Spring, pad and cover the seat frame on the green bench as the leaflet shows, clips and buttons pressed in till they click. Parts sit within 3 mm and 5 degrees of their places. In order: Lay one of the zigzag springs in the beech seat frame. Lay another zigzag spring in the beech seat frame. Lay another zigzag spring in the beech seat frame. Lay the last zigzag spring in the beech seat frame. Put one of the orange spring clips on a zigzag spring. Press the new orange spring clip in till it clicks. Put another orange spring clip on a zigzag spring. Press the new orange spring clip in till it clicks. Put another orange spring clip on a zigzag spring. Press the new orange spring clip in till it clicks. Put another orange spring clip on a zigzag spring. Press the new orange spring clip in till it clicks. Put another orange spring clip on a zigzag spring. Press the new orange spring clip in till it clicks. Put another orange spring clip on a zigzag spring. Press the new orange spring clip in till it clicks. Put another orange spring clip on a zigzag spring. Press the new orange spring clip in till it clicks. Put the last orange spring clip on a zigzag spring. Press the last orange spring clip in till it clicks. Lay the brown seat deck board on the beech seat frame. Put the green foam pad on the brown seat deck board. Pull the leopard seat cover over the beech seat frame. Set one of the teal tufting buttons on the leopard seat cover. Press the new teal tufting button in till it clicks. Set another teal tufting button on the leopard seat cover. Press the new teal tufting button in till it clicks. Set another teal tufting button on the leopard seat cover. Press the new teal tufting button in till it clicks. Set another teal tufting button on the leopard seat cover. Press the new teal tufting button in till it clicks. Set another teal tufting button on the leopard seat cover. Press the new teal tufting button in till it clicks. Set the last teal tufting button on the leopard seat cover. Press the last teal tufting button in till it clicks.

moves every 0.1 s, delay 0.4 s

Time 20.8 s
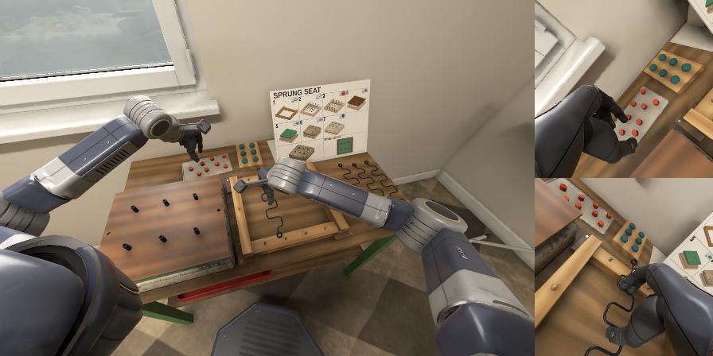C549 R501630345500600500477500597059t515510625i524584625m507584625r490541558l478541552e581590295 L447609371500600500493500400015t515474624i515433625m506456575r490460566l479461559e389574291 E511550

R501503499
hold
hold
R500500500
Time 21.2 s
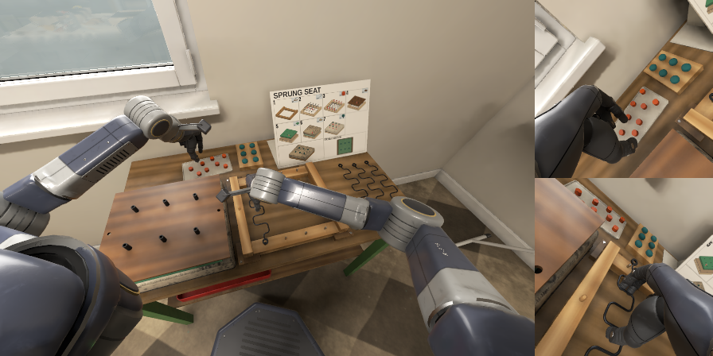C549 R493635343500600500477501597059t515510625i524584625m507584625r490541558l478541552e575592296 L447609371500600500493500400015t515474624i515433625m506456575r490460566l479461559e389574291 E511550

R500501500500501500500
R500502500
R501503499
R501504499
